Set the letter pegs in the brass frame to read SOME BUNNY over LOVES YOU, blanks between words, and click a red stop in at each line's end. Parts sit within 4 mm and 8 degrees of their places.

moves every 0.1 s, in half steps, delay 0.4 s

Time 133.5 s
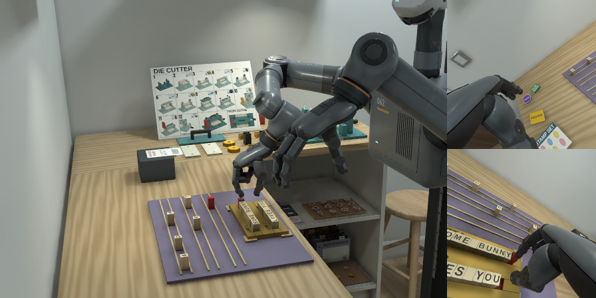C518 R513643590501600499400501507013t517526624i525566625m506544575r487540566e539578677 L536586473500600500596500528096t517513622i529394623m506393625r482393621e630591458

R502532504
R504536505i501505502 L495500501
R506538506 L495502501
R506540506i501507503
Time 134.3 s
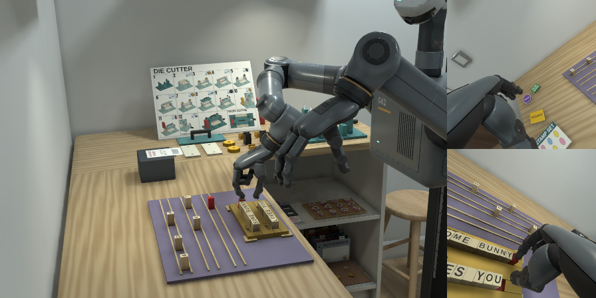C518 R512645590497600497400497508011t517526624i525563623m506544575r487540566e540579678 L537586473500600500596500528096t517513622i529394623m506393625r482393621e630591458

R498492499i501508502
R487488499
R468494496i500500499
R466502495i500495499
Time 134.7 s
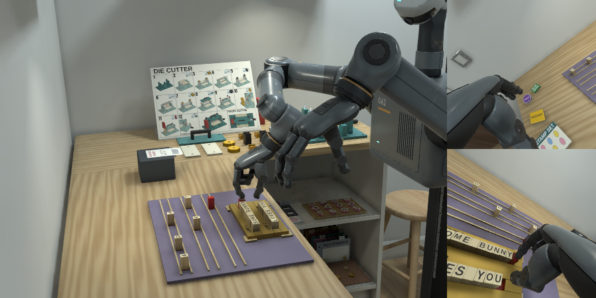C518 R513644590497600498400498508012t517526624i525566625m506544575r487540566e539579677 L537586473500600500596500528096t517513622i529394623m506393625r482393621e630592458

Ri500494499
R495502501 L499500502
hold
hold
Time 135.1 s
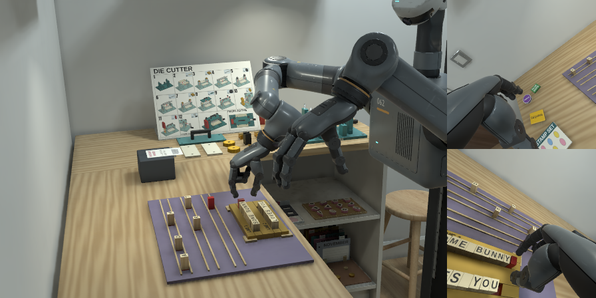C518 R509643590500600499400500508016t517526624i526572626m506544575r487540566e539579677 L536586473500600500596500528096t517513622i529394623m506393625r482393621e630591458

R503512499
R501524498t500503500i500496500
R500526500t500505500i500494500
R502520501t500505500i500494500
